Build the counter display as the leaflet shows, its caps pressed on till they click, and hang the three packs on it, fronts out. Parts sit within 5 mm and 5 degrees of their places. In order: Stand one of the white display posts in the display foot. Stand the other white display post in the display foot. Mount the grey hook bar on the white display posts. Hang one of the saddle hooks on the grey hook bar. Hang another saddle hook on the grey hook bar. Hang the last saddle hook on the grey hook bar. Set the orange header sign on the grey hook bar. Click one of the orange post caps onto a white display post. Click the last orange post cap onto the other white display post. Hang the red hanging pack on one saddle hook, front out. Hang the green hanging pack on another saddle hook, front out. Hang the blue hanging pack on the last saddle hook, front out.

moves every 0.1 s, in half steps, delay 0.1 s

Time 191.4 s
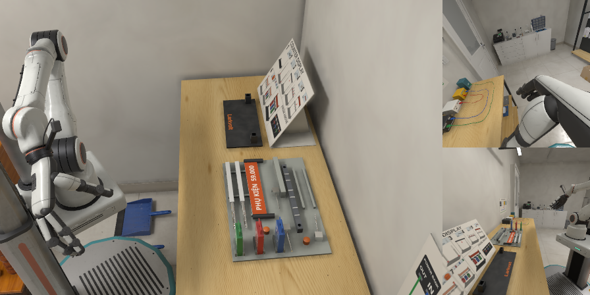C544 R411711404571570490470518406136t521485675i530648677m506649678r482650673l460647646e355666545

hold
B504497500
B514490500
R504500500 B524484500
B525483500
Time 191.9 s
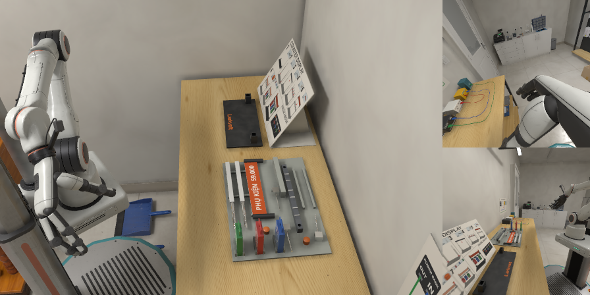C544 R417711404571569490470518406136t521485675i530648677m506649678r482650673l460647646e361666545

B516489500
hold
hold
hold
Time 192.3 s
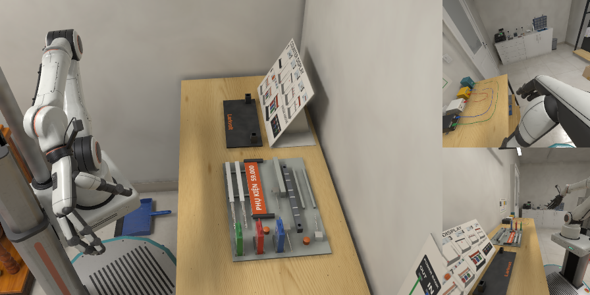C544 R423711405571570490470518406136t521484675i530648677m506649678r482650673l460647646e366666546

hold
hold
hold
Ri501500500r500497501
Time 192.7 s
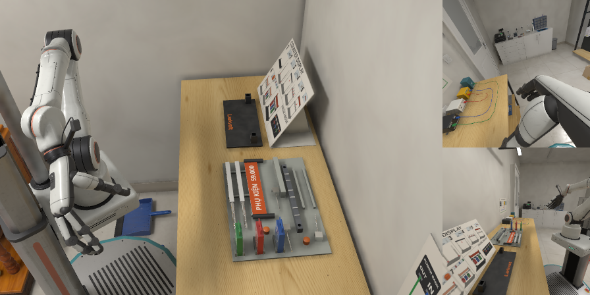C544 R423711405571570490470518406136t521485675i530648677m506649678r482650673l460647646e366666546

Ri502500500m501500500r500465500l501486506
Ri503500500m502500500r501423476l505444506
Rm503500500r503420439l510414475
Rr503452432l509432438
Rr502486455l505471442
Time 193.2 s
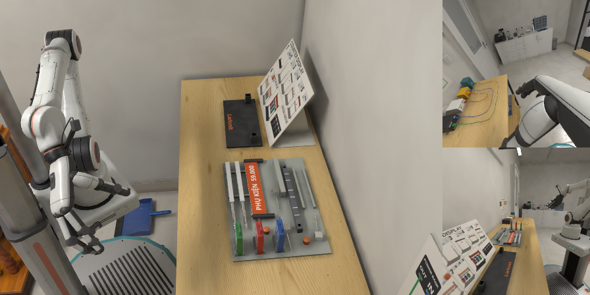C544 R423711405571570490470518406136t521484675i533648677m508649678r485561627l468566635e366666546

Rr501498484l500498467
Rl501501493
R503498502499498502500t500503501i501494501m500497500r500501495l500501495
R510494506496490502500t500509501i501488501m500491500r500501495
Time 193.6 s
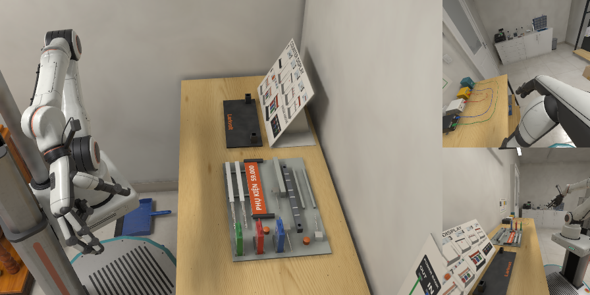C544 R423711405571570490470518406136t521484675i533648677m509649678r486556599l470555588e366666546

R520488510492482505500t500511501i500486500m500488500
R531490515489476510500t500511500i500489500m500488500
R541492518488470511500t500511500i500489500m500488500
R544494520486468510500t500512500i500487500m500488500
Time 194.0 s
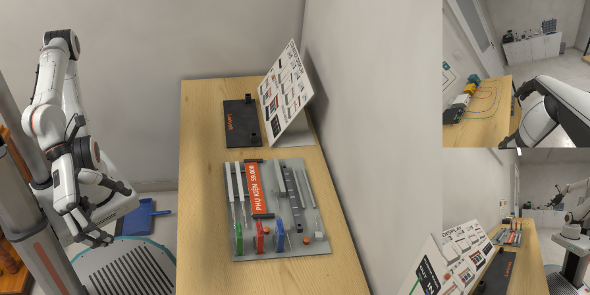C544 R427709408568573496484510402113t522498677i534631678m509635678r486557594l470555585e363666544

R547496520486468510500t500513500i500488500m500488500
R547498522486468508500t500512500i500488500m500488500
R547500522486468508500t500511500i500488500m500488500
R547500522486468508500t500510500i500488500m500488500
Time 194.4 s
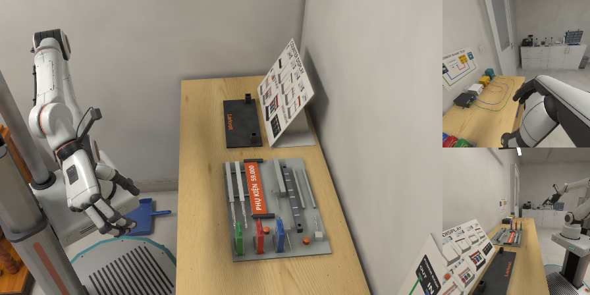C544 R437709412562579504507499400081t521514677i534614678m509618678r486557594l470555585e357664540

R549500523486466508500t500510500i500488500m500488500
R549500523486468508500t500510500i500488500m500488500
R552498526486468508500t500510500i500488500m500488500
R553500528486468508500t500510500i500495500m500488500
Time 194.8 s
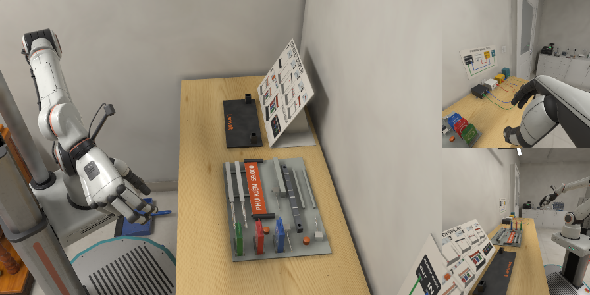C544 R446709417555583509529491405055t521525677i534600678m509604678r486557594l470555585e353661535

R555500529486468508500t500510500i500495500m500495500
R558500529486468508500t500510500m500495500
R556502530487468506500t500503499i500496499m500497499r500500499l501500499
R558500531487468506500t501511497i499493498m500491497r500500496l501501497
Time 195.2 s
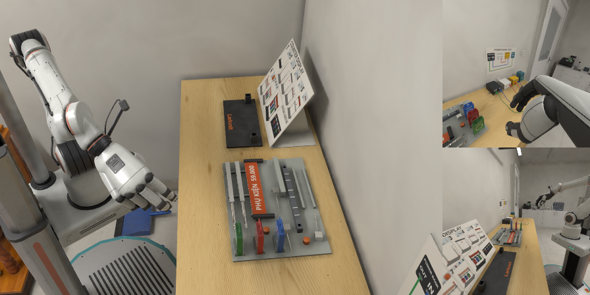C544 R458709424544589512555484418031t522539677i534591678m509593678r486557594l470555585e348656524

R560500532489466507500t500499500i499500500m501500500r500501500l501500500
R563500532488466509500t500506499i500498500m500499500r500501499l500500499
R566500534488468509500t499497502i501504501m500503502r500500502l500500502
R565498536489468507500t500501500i501500500m500499500r500500501l500500501
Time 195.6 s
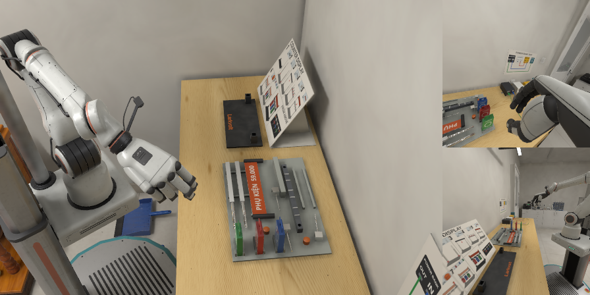C544 R469710430536592513572482433025t522543676i533589677m509590677r486557593l470556583e348652515

R554500531491472506500t500498501i500503501m500501501
R529500518496484502500m500501500
R510498506i500501500
hold
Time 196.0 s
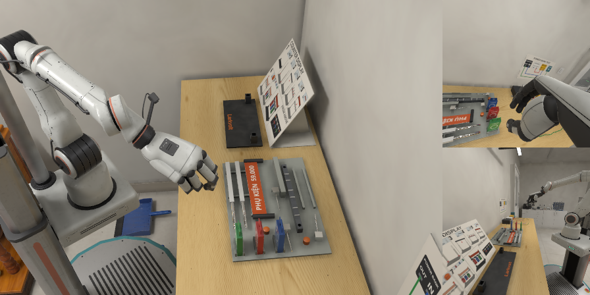C544 R479710436528595513585482450027t522542677i533591678m509591678r486557594l470556584e351648505

hold
hold
R500504500
R500512500e500512500
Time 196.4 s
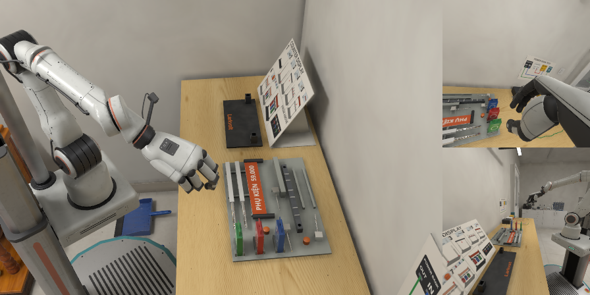C544 R479710436528595513585482450028t522542677i534591678m509591678r486557594l470556584e351648505

R500524500e500528500
R500536500e500540500
R500546500e500542500
R500554500e500542500
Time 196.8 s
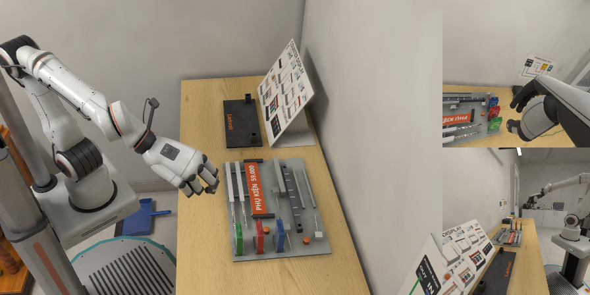C544 R479715436529595513585482450028t522542677i534591678m509591678r486557594l470556584e351653506

R500548500e498542499
R500544500e498542499
R500542500e498542499
R501540503e498542499
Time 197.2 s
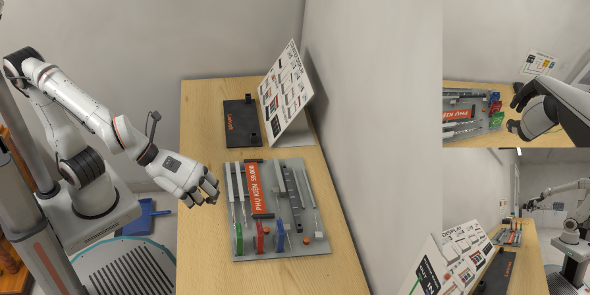C544 R479726436529595513584482450028t522542677i534591678m509591678r486557594l470556584e351662505

R501538503e498542499
R500538500e498540499
R500542500e500542500
R500540500e500542500
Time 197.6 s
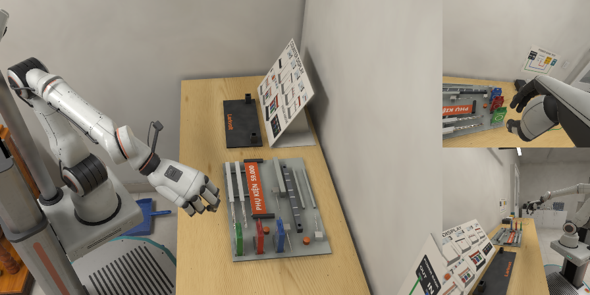C544 R479736436529595513584482450028t522542677i534591678m509591678r486557594l470556584e351673505

R500540500e500542500
R500540500e498542499
R500540500e498542499
R502540501e498542499
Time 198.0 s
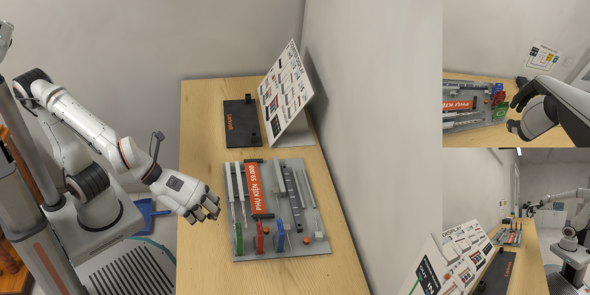C544 R479744436529595513584482450028t522542677i534591678m509591678r486557594l470556584e351680506

R502536501e498542499
R500526500e497540501
R500514500e499526502
hold
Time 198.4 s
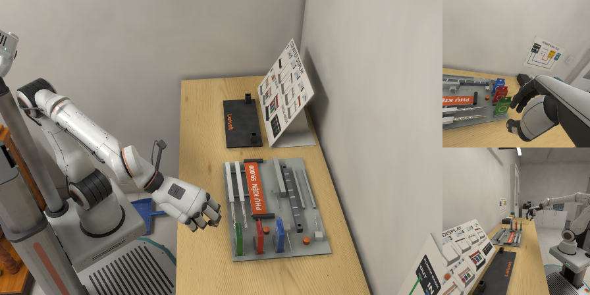C544 R479752436529595513584481450028t522542677i534591678m509591678r486557594l470556584e351690506

hold
hold
hold
hold
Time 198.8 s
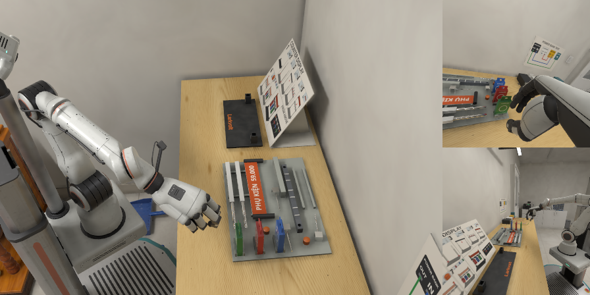C544 R479752436529595513584481450028t522542677i534591678m509591678r486557594l470556584e351690506

R514488485504506500500
R527474472511514502500
R531470472516518505500
R527476484519520507500
R519486500521522511500
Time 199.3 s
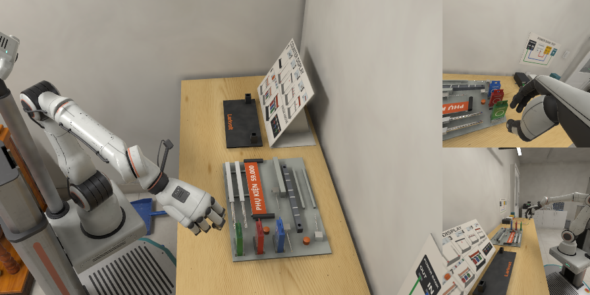C544 R484747431528594519579489440028t522542677i534591678m509591678r486557594l470556584e358687500

R512496515522524514500
R508502521519526514500
R507504526518528516500
R508506529517528515500
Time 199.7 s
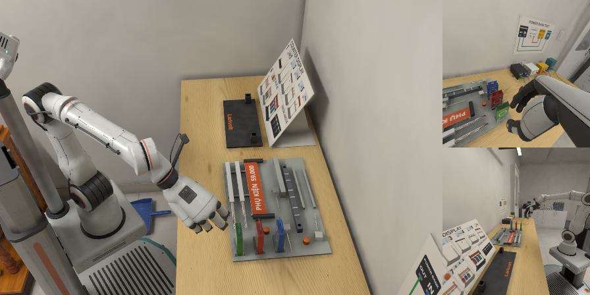C544 R487746434524593528569505427028t522542677i534591678m509591678r486557594l470556584e360686496

R510508530516530517500
R510508530513532517500
R509508531511532516500
R509512534509532515500
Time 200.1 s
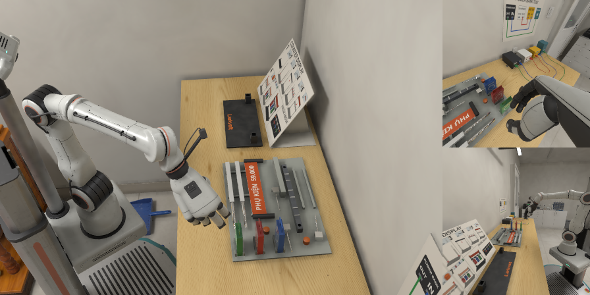C544 R489748442520592534546522414028t522542677i534591678m509591678r486557594l470556584e363685491

R509512534508532517500
R511512535508532517500
R509512534508532517500
R508512536507534516500
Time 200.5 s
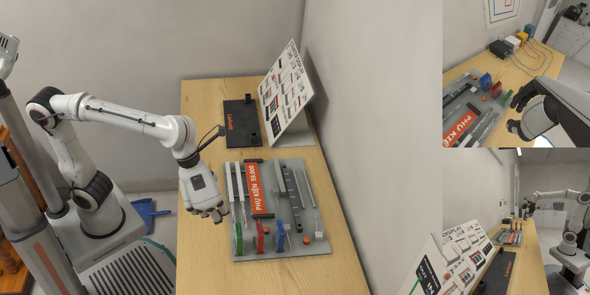C544 R490751449518592535520531407028t522542677i534591678m509591678r486557594l470556584e369684487

R508514536507534516500
R508514533508532514500
R506514532508532514500
R504514531505534515500
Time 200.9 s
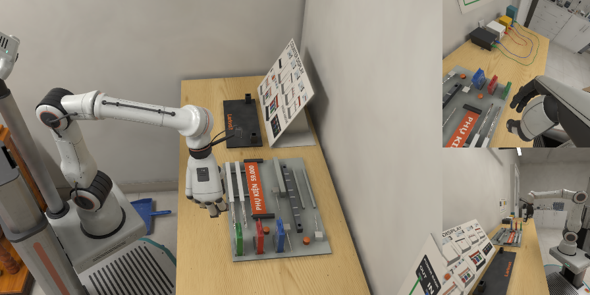C544 R492753455517592534495535407028t522542677i534591678m509591678r486557594l470556584e376684485

R506514532505534515500
R506514532508534514500
R505514529508534514500
R504514528506534513500
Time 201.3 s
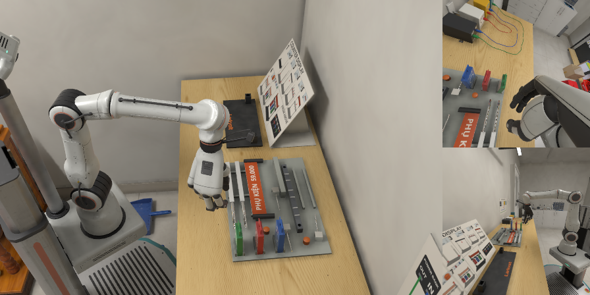C544 R493756462517593532463537414028t522542677i534591678m509591678r486557594l470556584e388684483

R504514528506532513500
R505514529506534513500
R506514528506534513500
R505514526506534513500
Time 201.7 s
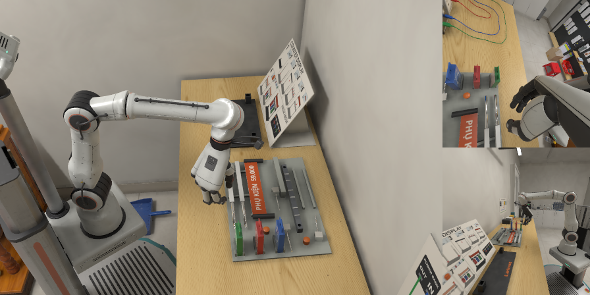C544 R494759468517594531442535426028t522542677i534591678m509591678r486557594l470556584e395686483

R504514528506534513500
R506514528505534515500
R507516526505534515500
R507516526506534513500
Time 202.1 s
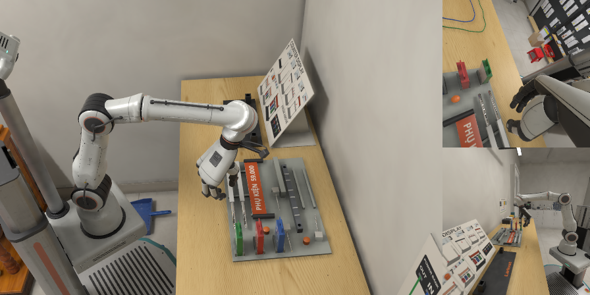C544 R495762474515594529421529446028t522542677i534591678m509591678r486557594l470556584e405688483

R507516526504534512500
R510516522504532512500
R510518522503532514500
R509518520503532514500
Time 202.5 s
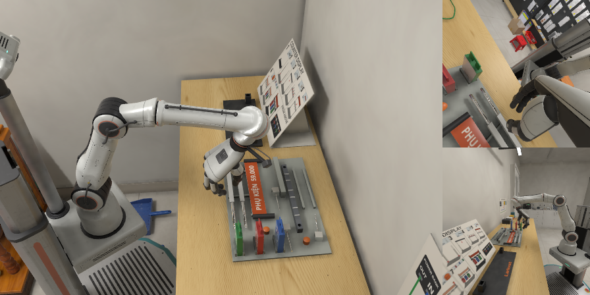C544 R498766479513595527406521472028t522542677i534591678m509591678r486557594l470556584e417693482

R508520517504528512500
R507522511505522508500
R505520508502514504500
R501512503501508503500
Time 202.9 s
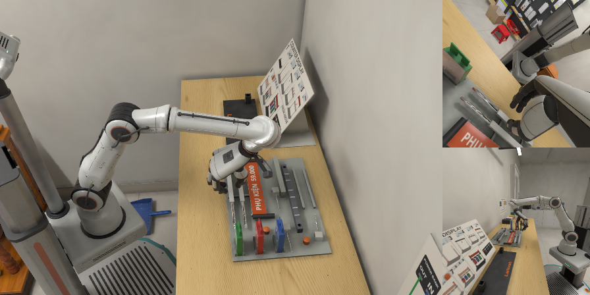C544 R499771483510596527401513490028t522542677i534591678m509591678r486557594l470556584e422696481

hold
hold
hold
hold
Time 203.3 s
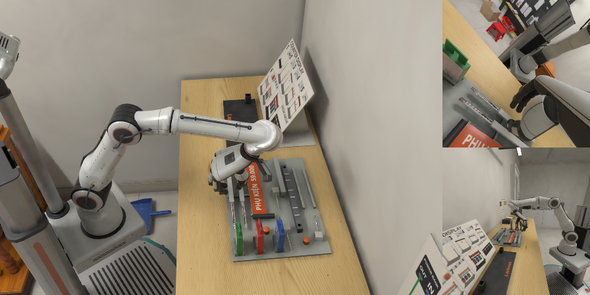C544 R500772483510596526401512493028t522542677i534591678m509591678r486557594l470556584e423697481

hold
hold
R497498501
hold
R496498500
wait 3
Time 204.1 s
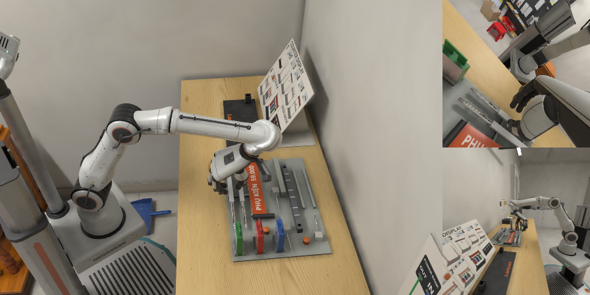C544 R499772483510596527401512493028t522542677i534591678m509591678r486557594l470556584e422696481

R496516500
R491534499
R489544498
R489544498
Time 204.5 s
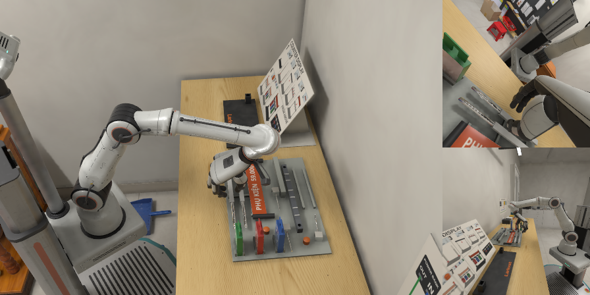C544 R498779483510596527401512493028t522542677i534591678m509591678r486557594l470556584e422696481

R492536497
R496524500
hold
hold
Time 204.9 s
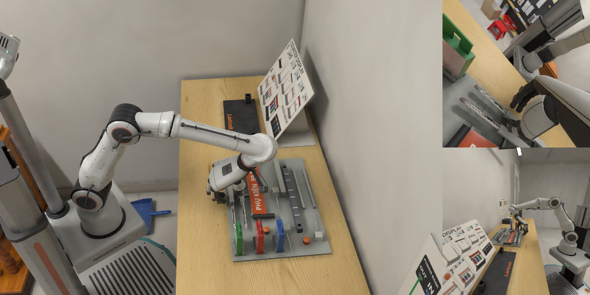C544 R497785483510596527401512493028t522542677i534591678m509591678r486557594l470556584e422696481

R498498499
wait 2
R497504501
R497508501
R497508501
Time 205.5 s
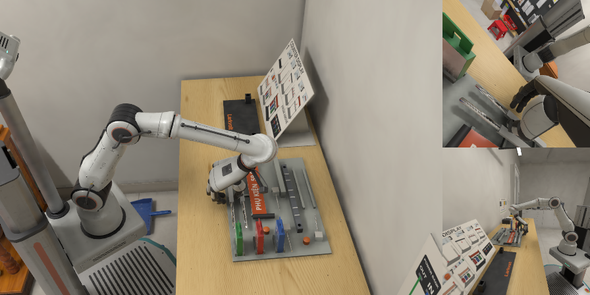C544 R497785483510596527401512493028t522542677i534591678m509591678r486557594l470556584e422696481

R498506499
hold
R497500501
hold
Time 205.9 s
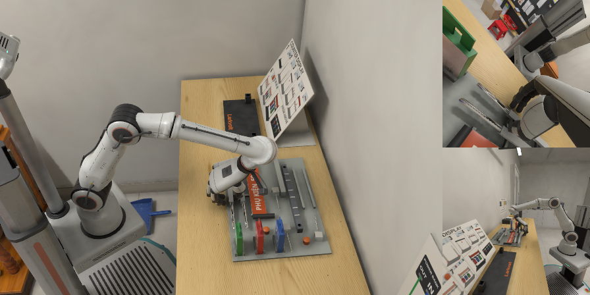C544 R497787482510596527401512493028t522542677i534591678m509591678r486557594l470556584e423696481

hold
Rt500503500i500498500m500497500
Rt500505500i500496500m500495500
Rt500505500i500496500m500495500
Rt500505500i500495500m500495500
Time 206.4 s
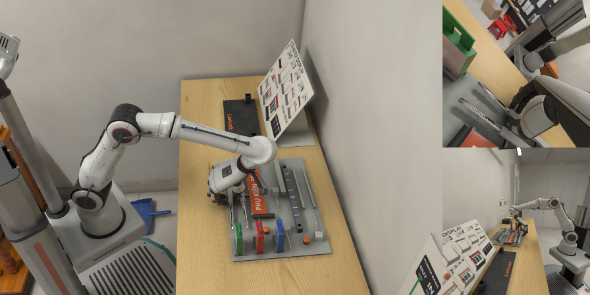C544 R497787483510596527401512493021t522545677i534588678m509587678r486557594l470556584e423696481

Rt500504500i500495500m500495500
Rt499505500i500495500m500495500
Rt499500500i499500500m500495500
Rt500507498i499497499m500498499
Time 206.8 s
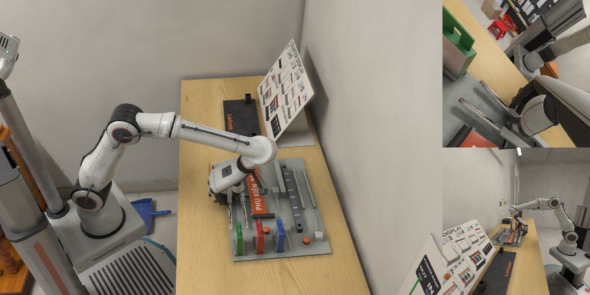C544 R497786483510596527401512493014t521548677i534584678m509582678r486557594l470556584e422696481

Rt502518494i499492497m499494496r500500496l500500497
Rt503529490i498487496m499489494l501500496
Rt503529489i497486495m499487494r500500496l501501496
Rt503529489i497485494m499486493r500500496l501501496
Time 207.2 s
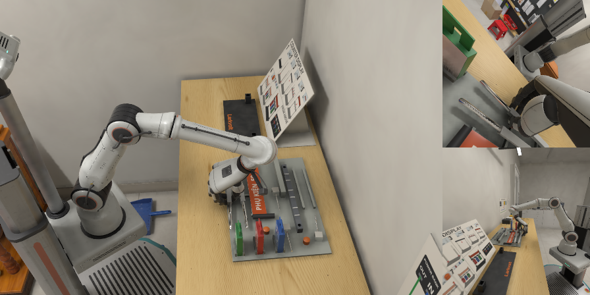C544 R497787483510596527401512493010t521551676i534583678m509582678r486557590l470556581e423696481

Rr500500496
Rr500501496l500501497
Rr500501496l500501497
R498494499
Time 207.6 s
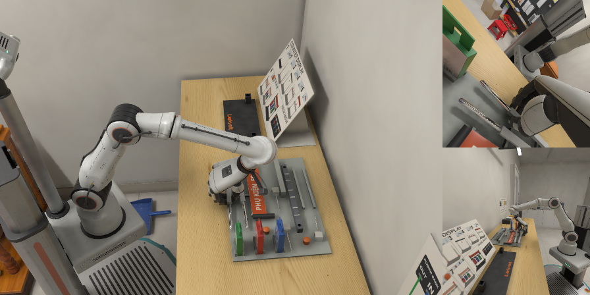C544 R497787483510596527401512493010t521551676i533583678m508582678r486558585l470557577e423696481

R498474499i498485495r499501496l500501497
R499450502501498498500
R503440507503494495500
R508442514505488492500t504528489r500502498l500501499
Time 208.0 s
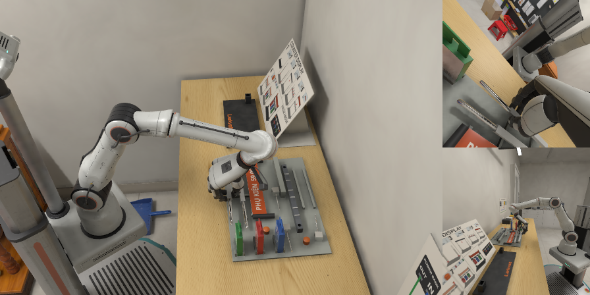C544 R497780483510596527401513492010t521551676i534583678m508582678r486558581l469559573e421696481

R512454522508480484500
R516464527511476479500
R519472530512474477500
R518476532510472476500
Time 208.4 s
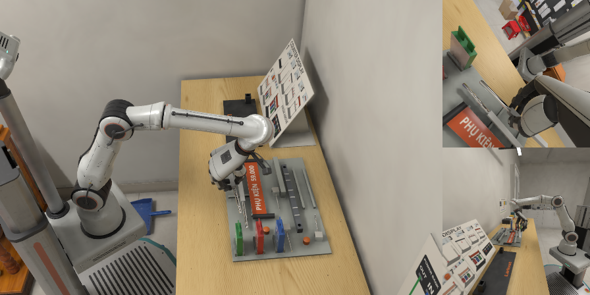C544 R501771488517592535406526479010t521551676i534583678m508582678r486560580l469560573e417693482

R518478532510472476500
R516478531510474476500
R517480534510474473500
R516482536510474473500
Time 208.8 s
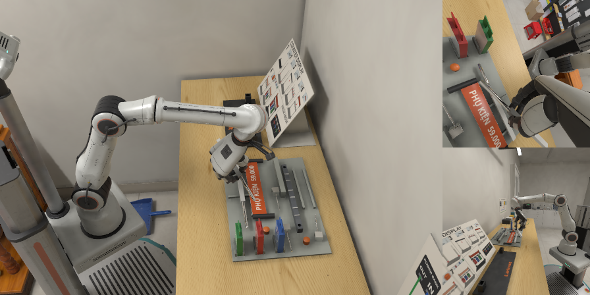C544 R506766496525585546418544463010t521551676i534583678m508582678r486560580l469560573e412691484

R516484536510474473500
R517484537508476472500
R515484540509476470500
R514486542511476471500
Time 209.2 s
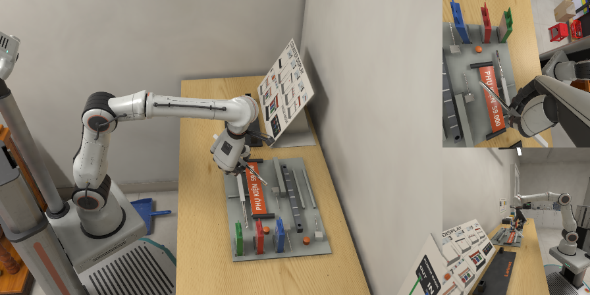C544 R511762506532575558440564451010t521551676i534583678m508582678r486560580l469560573e403688485

R515486544511478471500
R515488547509478470500
R513488551509478470500
R511488551511480471500t505527490i497485494m499485493r499501499
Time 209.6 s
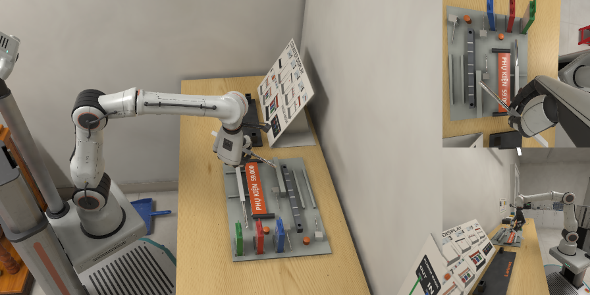C544 R515760517535563569465577447010t521551676i534583678m508583678r486560580l469560573e396686486

R511486554512480470500
R511488554512480470500
R509488557510480469500
R508486559510482469500
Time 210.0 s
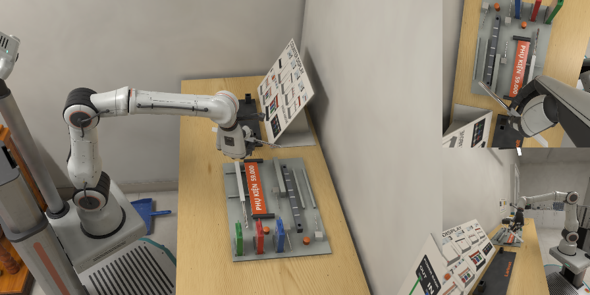C544 R518757530536549579491586450010t521551676i534582678m508583678r485561579l469560573e390685486

R507484561512480470500
R507484561512480470500
R506484563510482469500
R505484564510482469500
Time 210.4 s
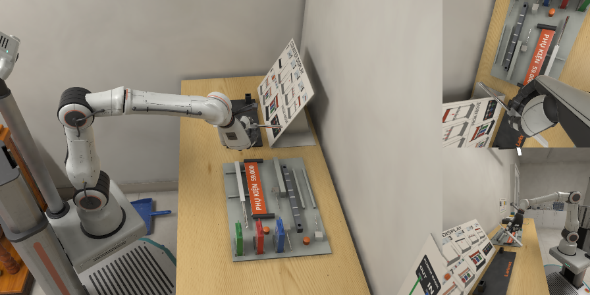C544 R520753543533536587516589457010t521551676i534582678m508583678r485561579l469560573e388684486

R504482561507480469500
R504480561506480468500t506528489i497485494
R504480566506480468500
R504480566506482468500
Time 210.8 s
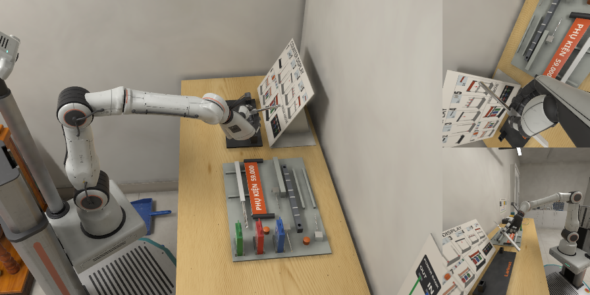C544 R521749558527525593542584465010t521551676i534582678m508583678r485561579l469560573e386684487

R504480566503482469500
R504480566501482468500
R504478566501482468500
R502478569498482468500
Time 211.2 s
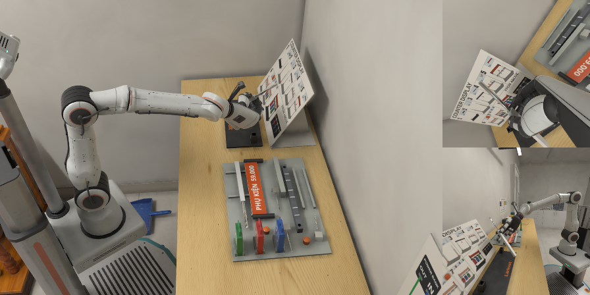C544 R521744574516518597568569475010t521551676i534582678m508582678r485561579l469560573e390685489

R502476572497482467500
R503478568498484468500
R501486540500490481500
R499494513
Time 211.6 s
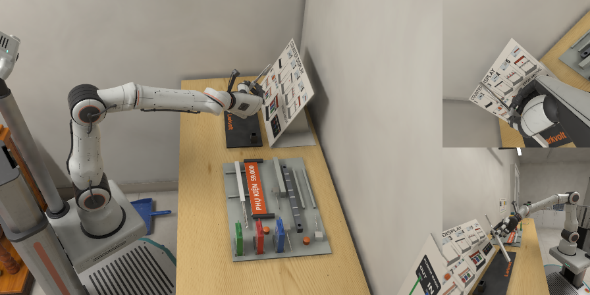C544 R522740587509518598583553482010t521551676i534582678m508582678r485561579l469560573e393685491

hold
Rt507527490i497484494m500484492
hold
hold
